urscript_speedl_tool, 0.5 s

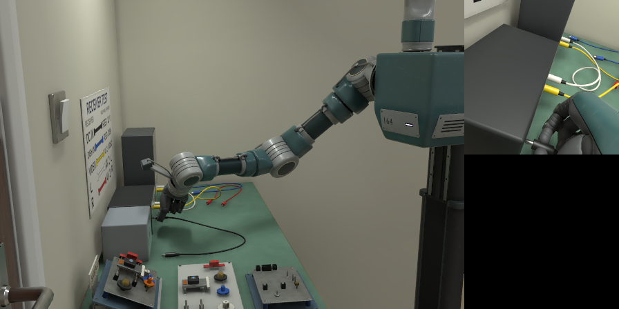R -214 460 1255, -37 93 -1, -6 -1 100, 0, tips 18 35 106, 19 55 108, 6 45 63, -10 43 55, -22 42 50. Base. Camera 495, 0 21 98, 100 1 0

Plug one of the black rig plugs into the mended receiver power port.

speedl(in_tool([0.022, -0.002, 0.006, 0.00, 0.00, 0.00]), a=5)
rq_move(255)
set_thumb([0.000, 0.016, -0.012])
set_index([0.002, -0.014, -0.012])
set_middle([0.000, 0.000, 0.000])
set_ring([0.000, 0.000, 0.000])
set_little([0.000, 0.000, 0.000])
set_base([-0.001, 0.000, -0.001])
